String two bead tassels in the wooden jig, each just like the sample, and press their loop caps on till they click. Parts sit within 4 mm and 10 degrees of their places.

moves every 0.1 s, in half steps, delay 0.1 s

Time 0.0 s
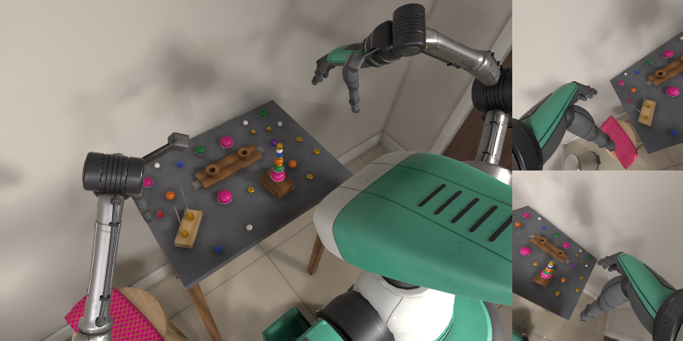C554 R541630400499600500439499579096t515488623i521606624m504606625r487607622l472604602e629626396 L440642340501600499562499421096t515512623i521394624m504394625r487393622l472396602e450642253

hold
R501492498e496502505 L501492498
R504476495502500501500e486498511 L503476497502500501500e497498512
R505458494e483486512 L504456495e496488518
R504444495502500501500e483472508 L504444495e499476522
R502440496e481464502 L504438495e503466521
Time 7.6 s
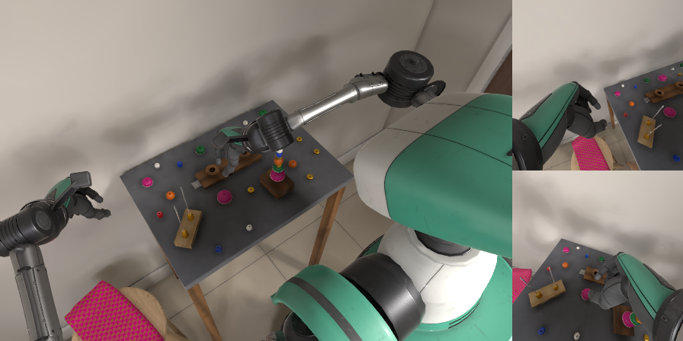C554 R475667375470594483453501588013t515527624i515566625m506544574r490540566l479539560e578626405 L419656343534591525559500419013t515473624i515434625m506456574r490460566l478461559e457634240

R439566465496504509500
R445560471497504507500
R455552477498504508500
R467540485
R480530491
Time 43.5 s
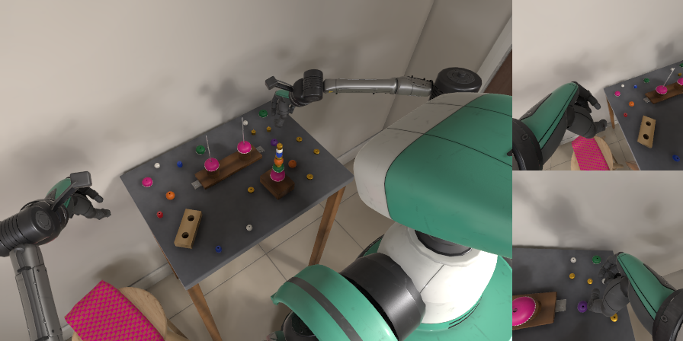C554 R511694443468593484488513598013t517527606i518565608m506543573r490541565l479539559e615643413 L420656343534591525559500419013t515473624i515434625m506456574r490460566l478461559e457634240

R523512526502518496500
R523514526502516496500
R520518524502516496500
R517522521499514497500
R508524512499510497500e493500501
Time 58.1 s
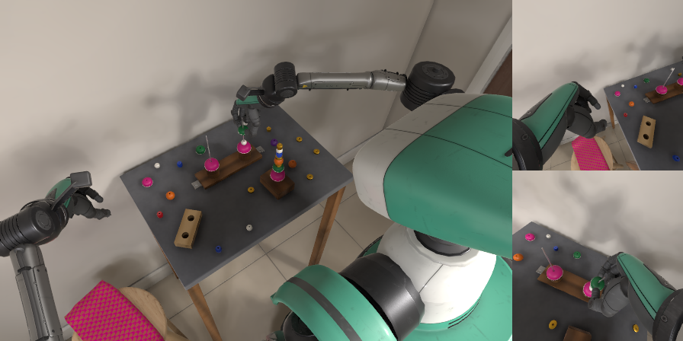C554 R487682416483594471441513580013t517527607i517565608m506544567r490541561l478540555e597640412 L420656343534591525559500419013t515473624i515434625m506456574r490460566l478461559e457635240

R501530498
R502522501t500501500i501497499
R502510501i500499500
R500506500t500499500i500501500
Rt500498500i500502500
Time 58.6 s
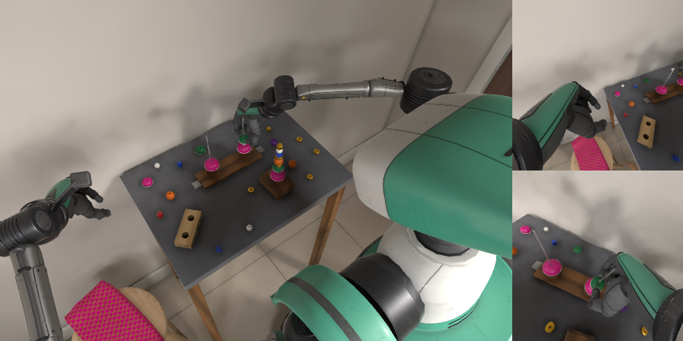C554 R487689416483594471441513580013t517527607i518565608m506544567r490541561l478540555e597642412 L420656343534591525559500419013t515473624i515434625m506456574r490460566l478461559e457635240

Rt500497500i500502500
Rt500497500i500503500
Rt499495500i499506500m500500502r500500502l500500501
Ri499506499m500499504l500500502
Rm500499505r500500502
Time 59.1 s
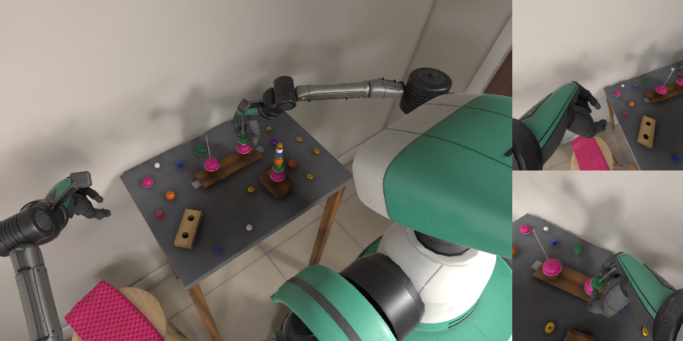C554 R487689416482594471441513580019t517523607i517570608m506544568r490541561l478540555e597642412 L420656343534591525559500419013t515473624i515434625m506456574r490460566l478461559e457635240

Rm500500504r500500502l500500502
R504492502500502500500r500500502
R511484505t501501499m500500502r500499503l501499502
R526480505500508500500t501506499i500495500l501499502
R544484500500516500500
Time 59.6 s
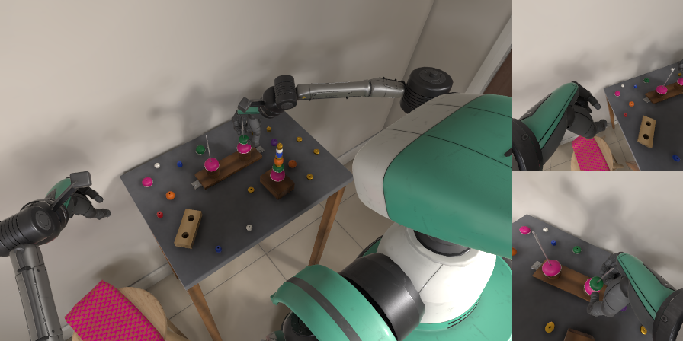C554 R488687416482594472442513580023t516520607i516574607m506544574r490541565l478539558e598641412 L419656343534591525559500419013t515473624i515434625m506456574r490460566l478461559e457635240

R563496492500524500500i501495500
R581508482500530500500t500500499i500499500m500500499r500500499l500500499
R590520471501534498500t500498500i500499500m500501500r500499500l500501500
R594526462501538498500i500499500m500500499r500500499
R596530454501540498500t500501500i500496499m500500498r500500498l500500498
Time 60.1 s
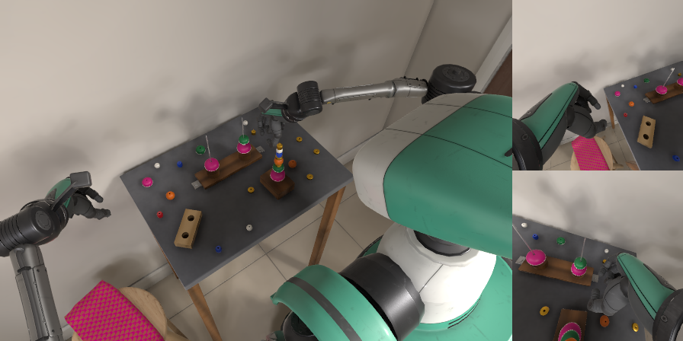C554 R505687414476594477461513591016t517525605i517568607m506544574r490540566l479539559e612641413 L420656343534591525559500419013t515473624i515434625m506456574r490460566l478461559e457635240

R599534453500540500500t500500501i500499500m500500501r500501500l501500500
R593534455498538499500t500503500i500498500m500500499r500500499l501500499
R587534458499534497500t500501501i499502501m500500501r500500502l500500501
R571534464499530497500i500502500m500500501r500500501
R555534470499524497500i500502500
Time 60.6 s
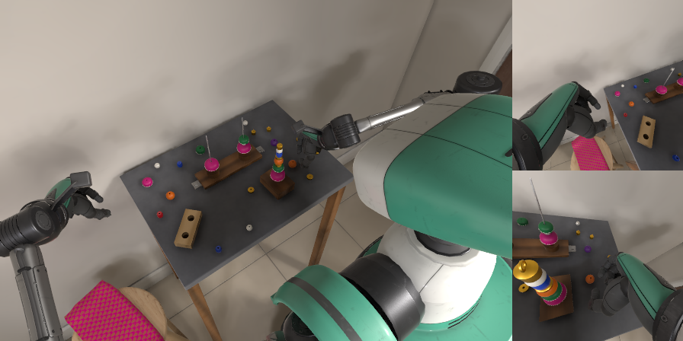C554 R531697403469594487496513599014t517526607i517567608m506544573r490540565l479539559e629645410 L420656343534591525559500419013t515473624i515434625m506456574r490460566l478461559e457635240

R534532478501516498500
R515528487501508498500
R503520493
hold
R500502500
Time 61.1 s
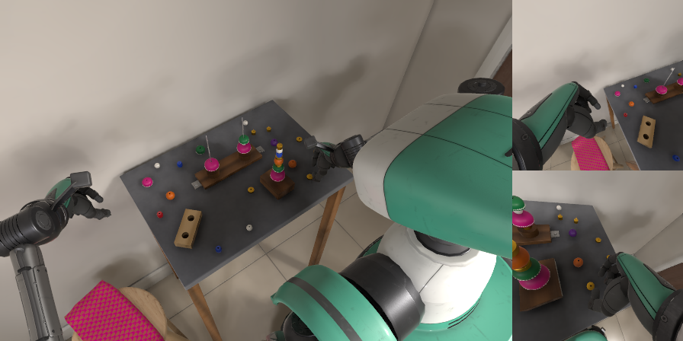C554 R537703399468594490507513599015t517526607i517568607m506544574r490540566l478539559e630648410 L420656343534591525559500419013t515473624i515434625m506456574r490460566l478461559e457635240

hold
R500500500
R498506499
R496516498
R492524498
R490528498t501501499
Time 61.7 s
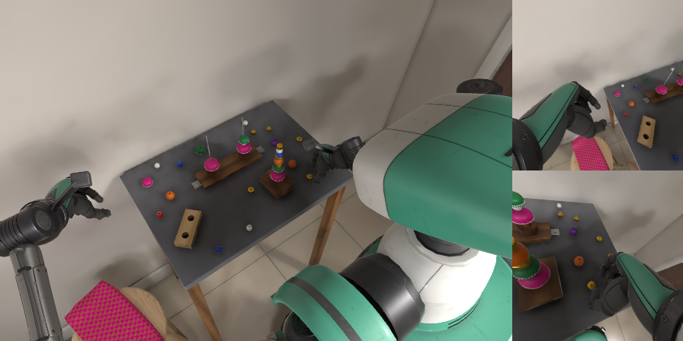C554 R536706399469594490507513599015t517526607i517568607m506544574r490540566l478539559e629649410 L420656343534591525559500419013t515473624i515434625m506456574r490460566l478461559e457635240

R492524498t501505499i501495500
R495518498i500495500
R496510498i500495500
Ri500496500
Ri501496501
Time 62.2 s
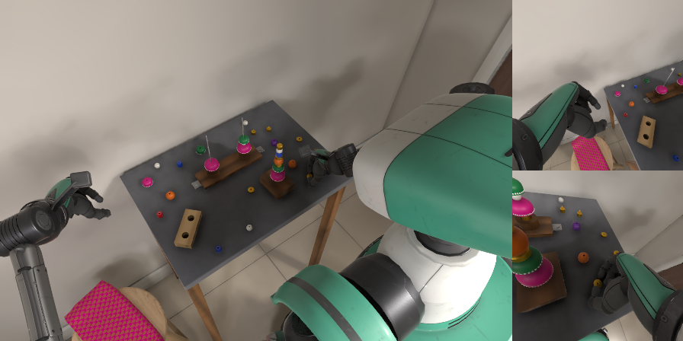C554 R534710399469594490507512599008t518531606i518563607m506544574r490540566l478539559e627651410 L420656343534591525559500419013t515473624i515434625m506456574r490460566l478461559e457635240

Rt500502500i501496501
Rt500499500i500501501
Rt500501499i499500500m500500499r500500499l501500499
Rm500500497r500500497l501500497
R500496500t500502500i500498500e499490502
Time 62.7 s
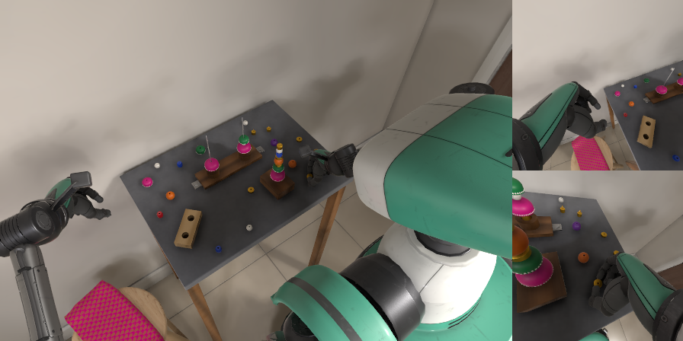C554 R534710399469594490507512599006t518531606i518560607m506544574r490540565l479539559e627651410 L420656343534591525559500419013t515473624i515434625m506456574r490460566l478461559e457635240

R500484500t500502500m500500497r500500497
R489464504499496502500m500500497r500500497l500501498
R475448511499488502500t500502499i500498499m500500497r500501498
R455432521500480500500i500497499
R438424529498474499500
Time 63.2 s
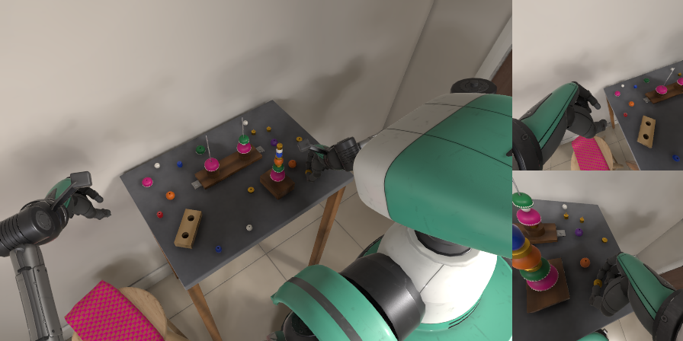C554 R531702400469594488501513599005t518532606i518560608m506544569r490541561l479540555e625646411 L420656343534591525559500419013t515473624i515434625m506456574r490460566l478461559e457634240

R430418534498470499500
R425418534500466500500
R423418533499464502500
R422420535499466502500
R421422534499466502500
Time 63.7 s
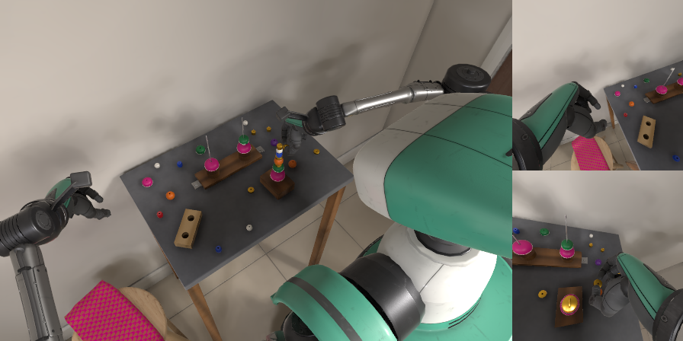C554 R514683407474594480476514596005t518532606i518560608m507544568r490541561l479540555e617640413 L420656343534591525559500419013t515473624i515434625m506456574r490460566l478461559e457634240

R420424531502466501500
R423432529502468501500
R431442526501472503500
R443460520499478502500t500502499
R454478514499484502500m500500499r500501499
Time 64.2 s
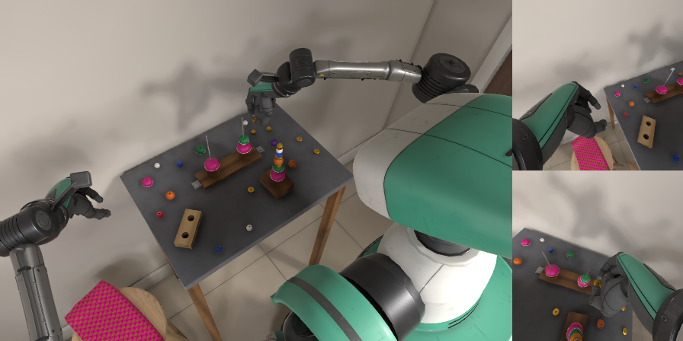C554 R494665414480594473449513585005t518532606i518560608m507544568r490541561l479540555e602633413 L419656343534591525559500419013t515473624i515434625m506456574r490460566l478461559e457634240

R469496510502490501500l500500499
R484508506502494501500
R495512502
hold
hold
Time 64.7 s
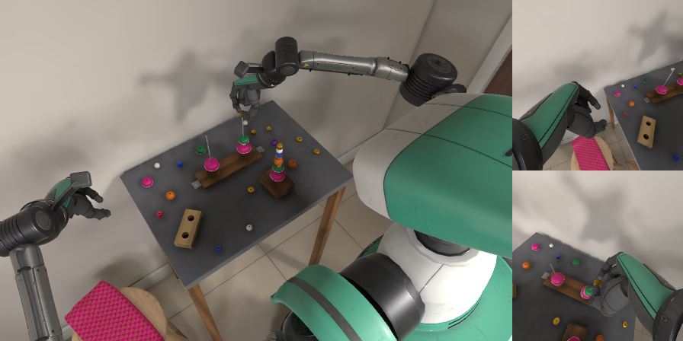C554 R487664416483594472442513580005t518532607i518560608m507544567r490542560l479540554e595633412 L419656343534591525559500419013t515473624i515434625m506456574r490460566l478461559e457634240

hold
R501504498
R501508498
R500510500
R500510500
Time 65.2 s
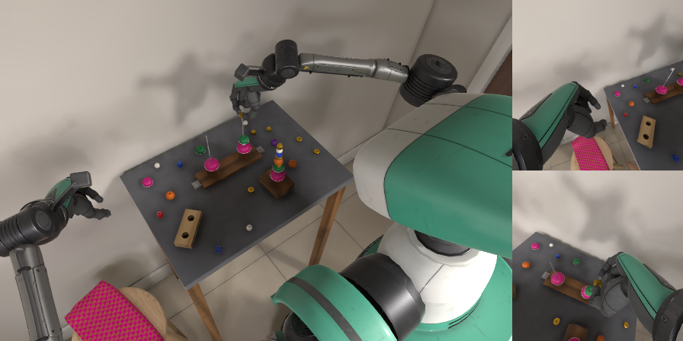C554 R487665416482594472442513580005t518532607i518560608m507544567r490542560l479540554e595633412 L420656343534591525559500419013t515473624i515434625m506456574r490460566l478461559e457634240

R500510500
R500510500
R500518500
R501530498
R503548499
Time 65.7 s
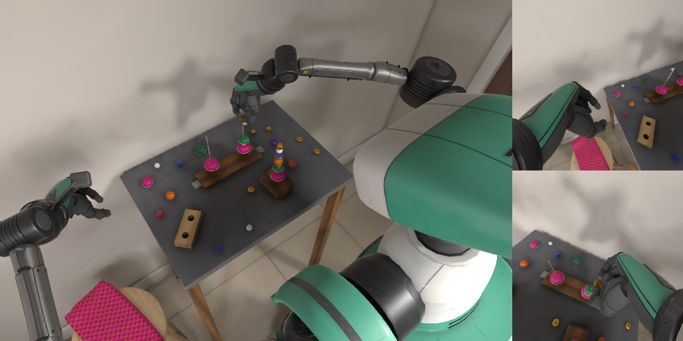C554 R487670416482594472442513580005t518532607i518560608m507544567r490542560l479540554e596635412 L420656343534591525559500419013t515473624i515434625m506456574r490460566l478461559e457634240

R502558501
R500558500
R501552498
R501538498
R501526498t500501500l500500501
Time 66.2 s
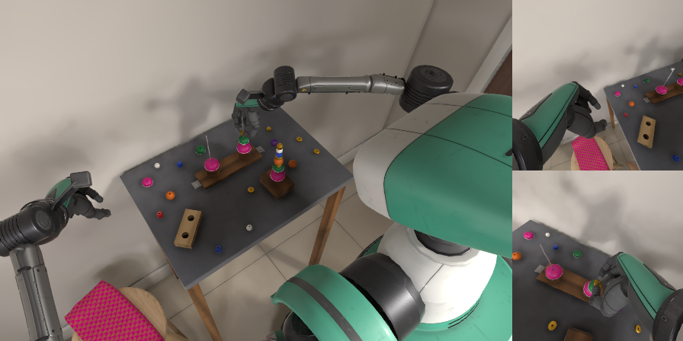C554 R487683416483594472442513580005t518532607i518560608m507544567r490542560l479540554e597640412 L420656343534591525559500419013t515473624i515434625m506456574r490460566l478461559e457634240

R500512500i500499500l500500501
R500506500t500499500i500501500l500500499
Rt500499500i500502500l500500499
Rt500497500i500503500
Rt500497500i500503500
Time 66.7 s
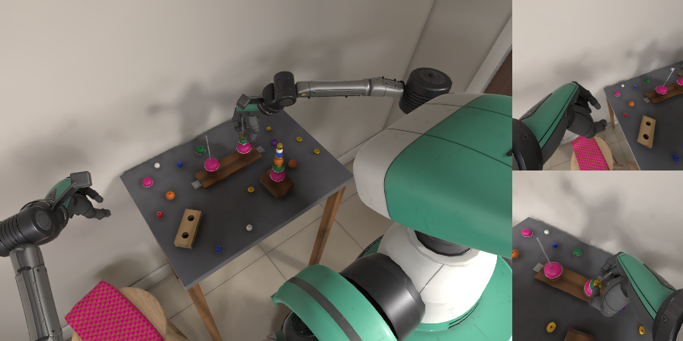C554 R487685416482594472442513580006t518531607i518561608m507544567r490542560l478540554e597642412 L420656343534591525559500419013t515473624i515434625m506456574r490460566l478461559e457634240

Rt500494501i499506500m500500501r500500501l500500501
Rt500496500m500500504r500500502l500500502
Rm500500505r499500503l500500503
R502496501t499498499i499503500m500500504
R507488503t499497500i500504500m500500503r500500502
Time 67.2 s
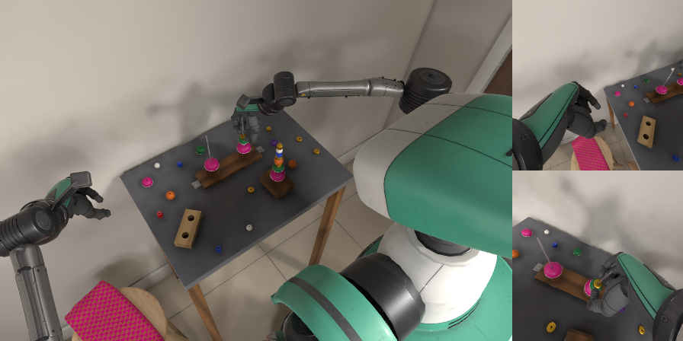C554 R487685416482594472442513580015t518525607i517568608m507543572r490542562l478540556e597642412 L420656343534591525559500419013t515473624i515434625m506456574r490460566l478461559e457634240

R515482505500498500500r500500502l500500502
R530488503500496500500t500499500
R546500501500494500500r500499501l501500501
R566516495500492500500r500499501l501499501
R579528490500490500500
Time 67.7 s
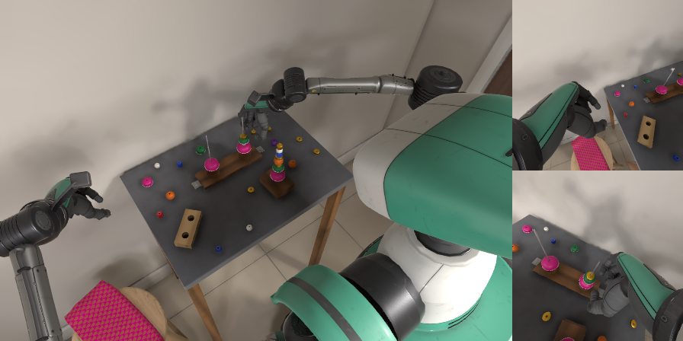C554 R494684417483594472439513578020t517523607i517571608m507543574r490541565l478540559e603641413 L419656343534591525559500419013t515473624i515434625m506456574r490460566l478461559e457634240

R590538486498488499500r500499501
R591542484498486499500
R586542484498486499500
R574542483498488499500
R556540484498492499500
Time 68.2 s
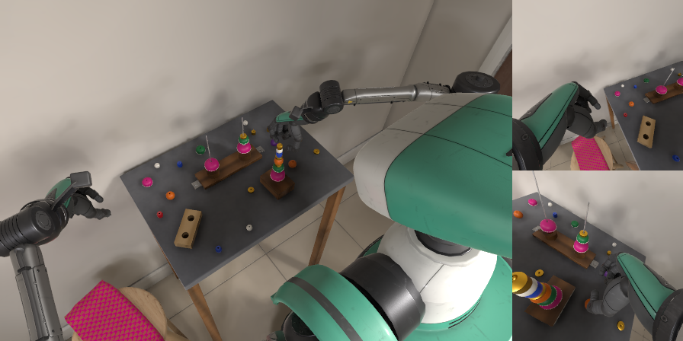C554 R518695413486594470430513571020t517523607i517571608m507543574r490540566l479539559e629645411 L420656343534591525559500419013t515473624i515434625m506456574r490460566l478461559e457634240

R537536486500494500500
R518530490e516500494
R505522494
hold
hold
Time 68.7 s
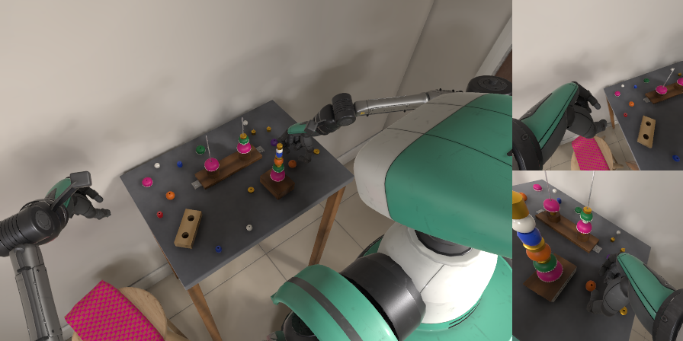C554 R523702411487594469429513569020t517523607i517571608m507543574r490540566l479539559e633645409 L420656343534591525559500419013t515473624i515434625m506456574r490460566l478461559e457634240

hold
R499508497
R498518495
R497526492
R497526492t500503500i500497500
R497520492t500505500i500495500
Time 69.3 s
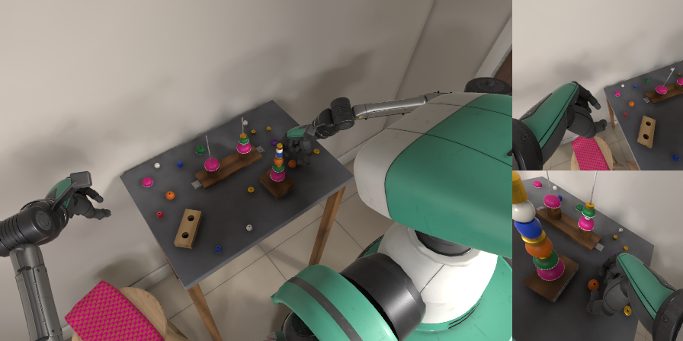C554 R523705410487594469429513569020t517523607i517571608m507543574r490540566l479539559e633647409 L420656343534591525559500419013t515473624i515434625m506456574r490460566l478461559e457634240

R498514495i500495500
Ri500495500
R501502498i500495500
Rt501501500i501495500
Rt501503500i501495500
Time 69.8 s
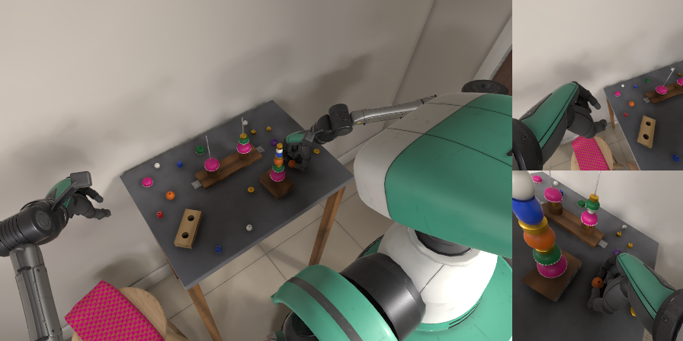C554 R523708409487594469429513569011t517528607i518564608m507543574r490540566l479539559e632648409 L420656343534591525559500419013t515473624i515434625m506456574r490460566l478461559e457634240

Rt500499499i500499499
Rt499502498i500498498m500500499r500500498l500500499
R500498500m500500497r500500497l500500497
R498490499t500503499i500497499r500500497
R497478501t500502500m500500497r500500497l501501497
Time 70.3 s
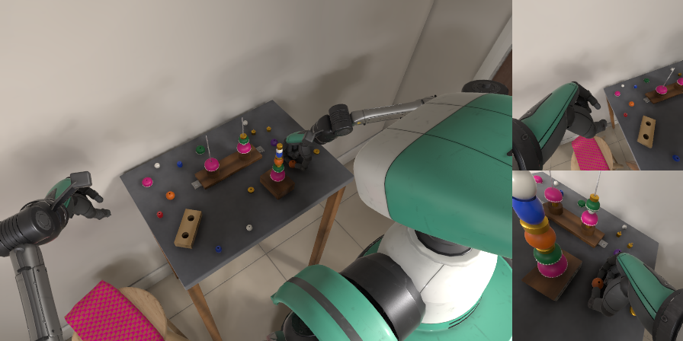C554 R523708409487594469429513569009t517529606i518562608m507543572r490540564l478539557e632648409 L420656343534591525559500419013t515473624i515434625m506456574r490460566l478461559e457634240

R489460504500502500500t500501500m500500497
R480446506m500500497r500501498l500501498
R465432510500504500500
R452424513500508500500
R444416516500510500500
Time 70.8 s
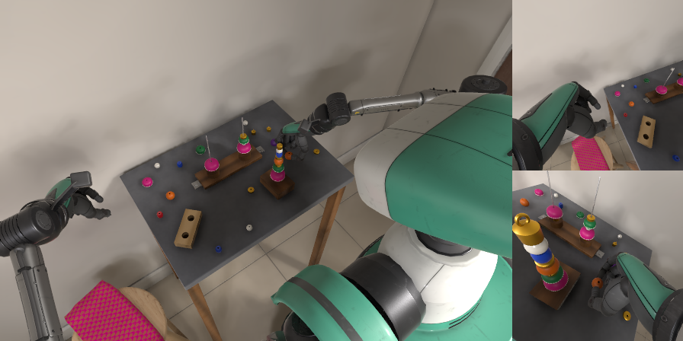C554 R518697410487594470430513570009t518529606i518562608m507544568r490541561l478540554e629645410 L420656343534591525559500419013t515473624i515434625m506456574r490460566l478461559e457634240

R440414516500508500500
R439414518500508500500
R440418516500510500500e432462509
R441420515500510500500
R441428513502508501500
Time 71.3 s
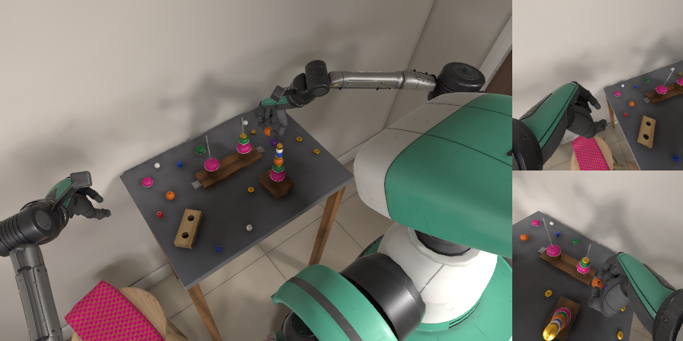C554 R502674414484594470437513576009t518529606i518562608m507543568r490541561l478541554e609636413 L420656343534591525559500419013t515473624i515434625m506456574r490460566l478461559e457634240

R447438511502508501500
R453452507
R463470505500504500500
R471486502500504500500
R482500501
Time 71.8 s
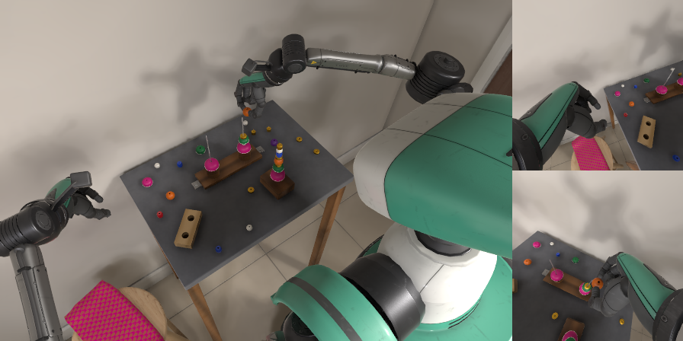C554 R490662416483594471440513579009t518529606i518562608m507543568r490541560l478541554e598631412 L419656343534591525559500419013t515473624i515434625m506456574r490460566l478461559e457634240

R491510500502502501500
hold
R500504500
hold
hold
hold
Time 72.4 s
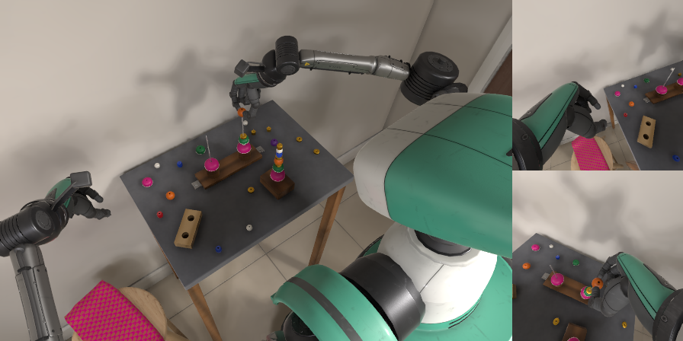C554 R487663416482594472442513580009t518529606i518562608m507543568r490541560l478541554e595631412 L420656343534591525559500419013t515473624i515434625m506456574r490460566l478461559e457634240

R503504499
R501508498
R500510500
R500508500
R500508500
R500510500
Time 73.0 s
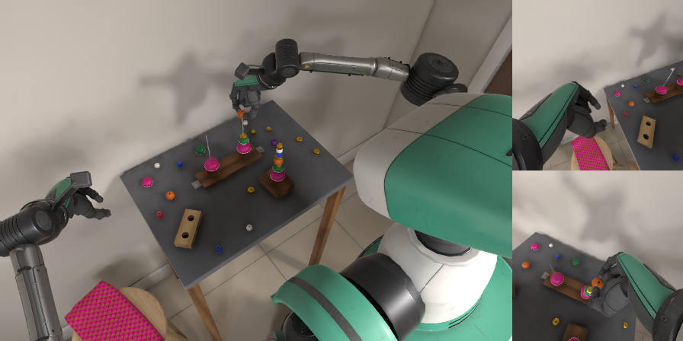C554 R487665416482594472442513580009t518529606i518562608m507543568r490541561l478541554e596632412 L420656343534591525559500419013t515473624i515434625m506456574r490460566l478461559e457634240

R500518500
R503528499
R503542499
R501550498
R501552498
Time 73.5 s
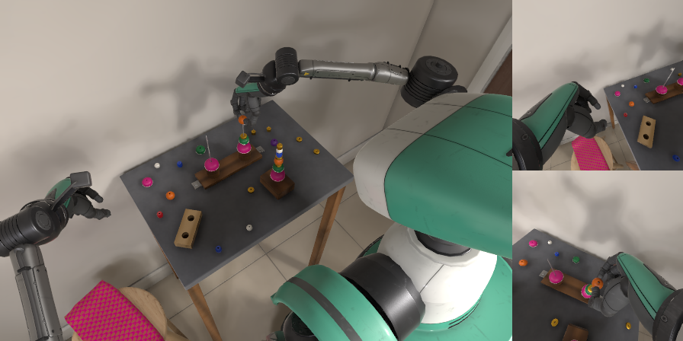C554 R487671416482594472442513580009t518529606i518562608m507543568r490541560l478541554e596635412 L420656343534591525559500419013t515473624i515434625m506456574r490460566l478461559e457634240

R500546500
R500534500
R500522500i500497499r500501499
R501512498i500499500r500500499
Rt500499500i500501500r500499500
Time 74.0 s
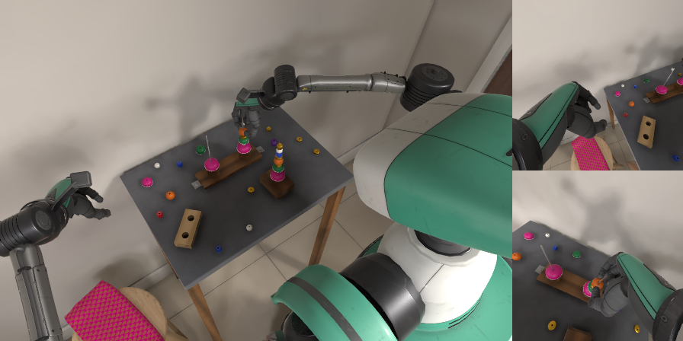C554 R487682416482594472442513580009t518529606i518562608m507543568r490541560l478541554e597640412 L420656343534591525559500419013t515473624i515434625m506456574r490460566l478461559e457634240

Rt500498500r500500501
Rt500497500i500502499
Rt500497501i500503500
Rt499495500i499507500m500500501r500500501l500500501
R500500500i499507500m500500504r500500502l500499502
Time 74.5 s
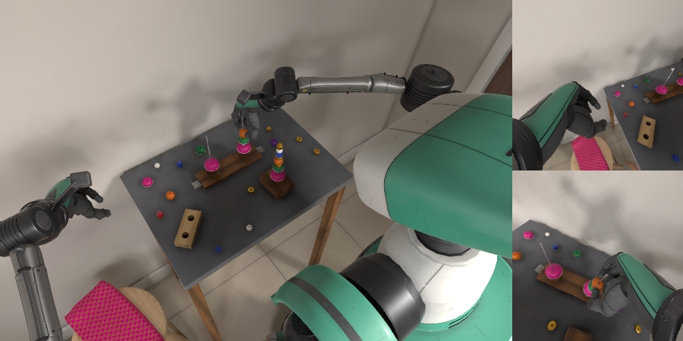C554 R487682416482594472442513580014t518526607i518565608m507543568r490541561l478541554e597640412 L420656343534591525559500419013t515473624i515434625m506456574r490460566l478461559e457634240

Rm500500505r500499503l500499504
R504496502r500499503l501499503
R508488506500502500500m500500502r500500502l501499502
R517484512500506500500t500502500i500499500m500500502r500500502l501500502
R532490517500512500500t500503499i500497499m499500500r500500501l500500501
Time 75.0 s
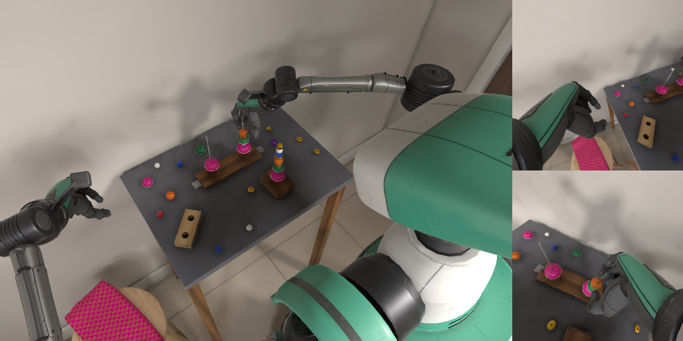C554 R488681417482594472442513580020t517522606i517571608m507543573r490540564l479539558e598639412 L419656343534591525559500419013t515473624i515434625m506456574r490460566l478461559e457634240

R550502521500520500500t500501500i500499500m500500501r500500501l500500501
R567518526500528500500i500499500
R579532529500534500500t500502500i500498500m500500498r500500498l500500498
R587540531500538500500t500502500i500498500m500501500r500500501l501500500
R590542530498538499500i500498499m500500499r499500500l501500500
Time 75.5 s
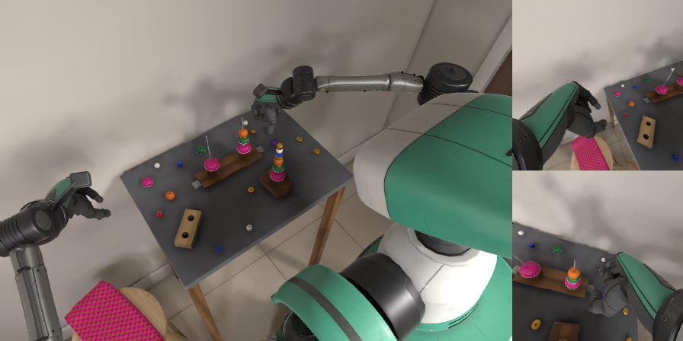C554 R503685424476594477462512592016t517525606i517569607m506543573r490540565l479539558e613641413 L420656343534591525559500419013t515473624i515434625m506456574r490460566l478461559e457634240

R590542530498538499500t501500500i500500501m500500501r500500501l500500501
R587542531501538498500m500500501
R582542528501536498500
R570540525501532498500
R555540519501526498500i500500499
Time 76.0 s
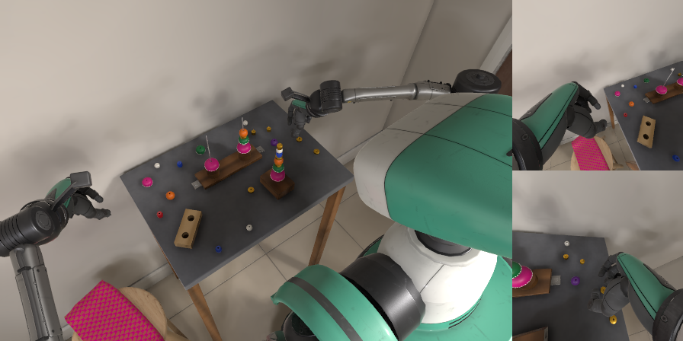C554 R525696433469594486495513599015t518526606i517568608m506544574r490540566l479539559e629644411 L420656343534591525559500419013t515473624i515434625m506456574r490460566l478461559e457634240

R536536512500518500500
R517532506500512500500
R504524502
hold
hold
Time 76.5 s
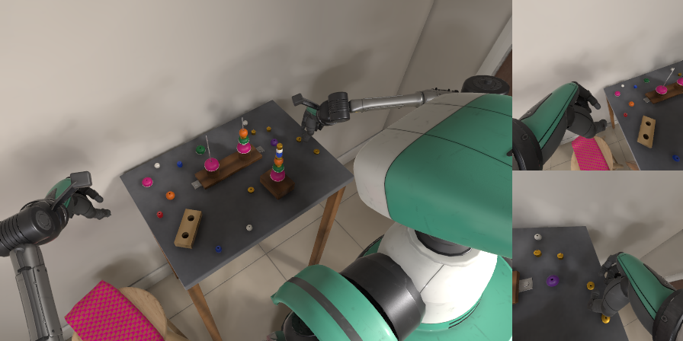C554 R531704435468594490507513599016t518526606i517568607m506544574r490540566l479539559e631646410 L420656343534591525559500419013t515473624i515434625m506456574r490460566l478461559e457634240

hold
R496508500
R494516499
R492524498
R492524498t500503500i500498500
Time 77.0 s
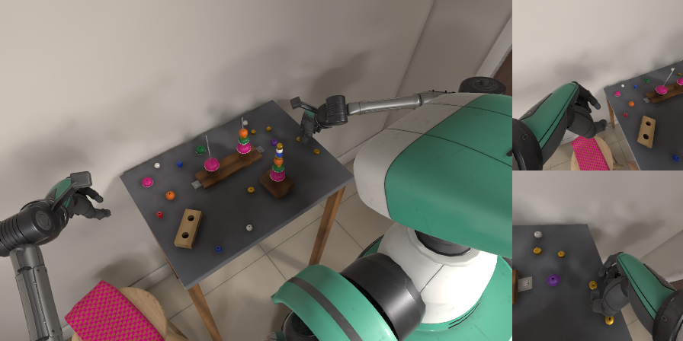C554 R530707435468594490507513599016t518526606i517568607m506544574r490540566l479539559e629647410 L420656343534591525559500419013t515473624i515434625m506456574r490460566l478461559e457634240

R493522497t500505500i501495500
R495514498e492498503
Ri501495500
Ri500496501
Rt500501500i500496501
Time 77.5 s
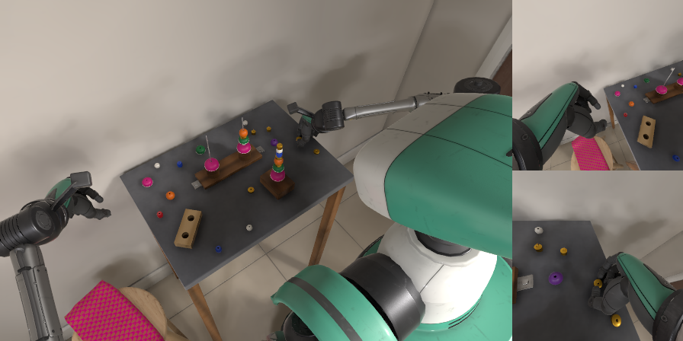C554 R529710435468594490507513599008t518531606i518562607m506544574r490540566l479539559e628647410 L420656343534591525559500419013t515473624i515434625m506456574r490460566l478461559e457634240

Rt500502500i500496500
Rt500499500i500499500
Rt500502499i500498499m500500498r500500499l500500499
Rm500500497r500500497l501500497
R500492500t500503499i500497499m500500497
R496480498498498499500m500500497r500500497l501500497
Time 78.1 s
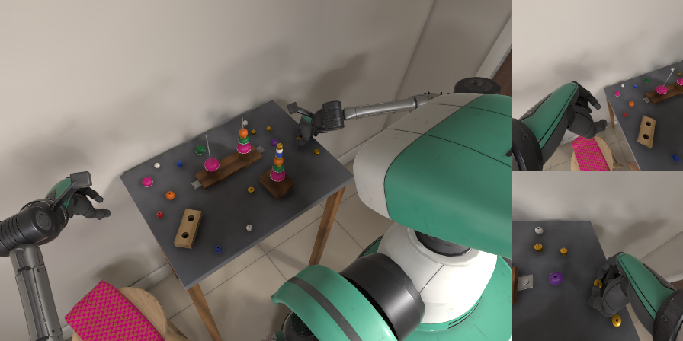C554 R529710435468594490507513599006t518531606i518560608m506544572r490540565l479539558e628647410 L420656343534591525559500419013t515473624i515434625m506456574r490460566l478461559e457634240

R485458495500494500500t500501499m500500497r500501498l500501498
R470442489500486500500
R454430481500478500500r499501499
R438424476500472500500
R429420472500468500500
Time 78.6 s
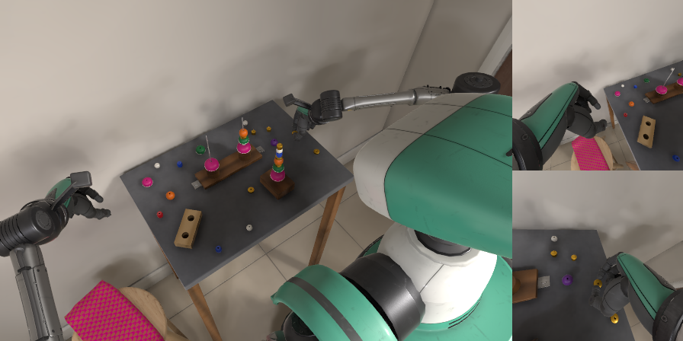C554 R523699432470594487498513599006t518532606i518561608m507544569r490541561l479540555e625644411 L420656343534591525559500419013t515473624i515434625m506456574r490460566l478461559e457634240

R427420471498466499500
R427420473499464502500
R427420473499464502500
R427422471500466500500
R427426471500468500500
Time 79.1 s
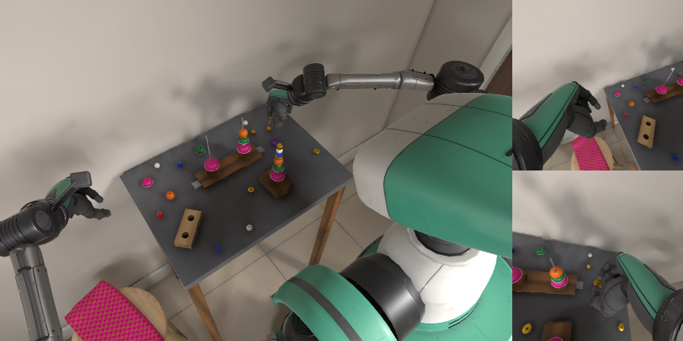C554 R505678424475594478468513594006t518532606i518560608m507544568r490541561l479540555e612638413 L420656343534591525559500419013t515473624i515434625m506456574r490460566l478461559e457634240

R436434473499470502500
R445444477499474502500
R456464482499478502500
R466482487500484500500
R481500494502490501500
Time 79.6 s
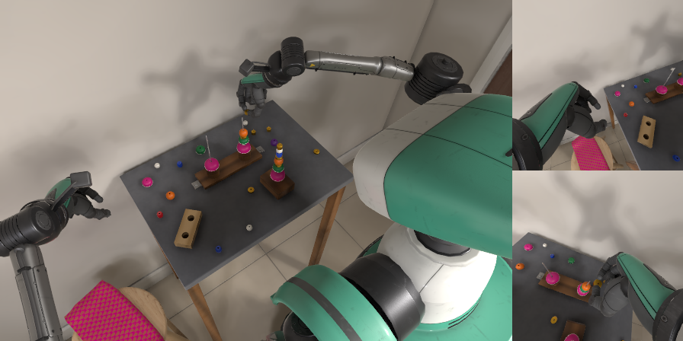C554 R489663417482594472444514582006t518532606i518560608m507544568r490541561l479540555e596632412 L420656343534591525559500419013t515473624i515434625m506456574r490460566l478461559e457634240

R491508496
R498510499
hold
hold
hold
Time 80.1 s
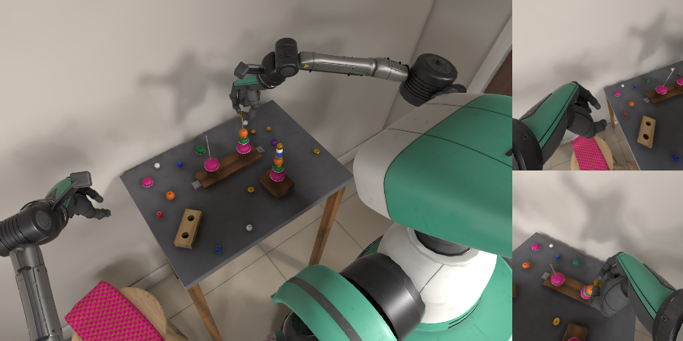C554 R487664416482594472442513580006t518532606i518560608m507544568r490541561l479540555e595633412 L420656343534591525559500419013t515473624i515434625m506456574r490460566l478461559e457634240

R500502500
R501506498
R501508498
R500508500
R500510500
R500512500
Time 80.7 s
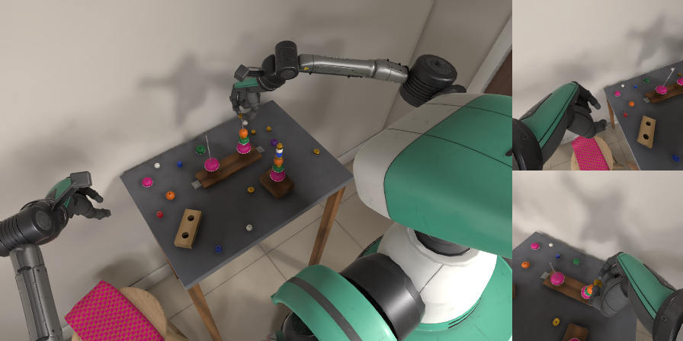C554 R487666416482594472442513580006t518532606i518560608m507544568r490541561l479540555e595633412 L420656343534591525559500419013t515473624i515434625m506456574r490460566l478461559e457634240

R502518501
R502526501
R501538498
R501544498
R501536498
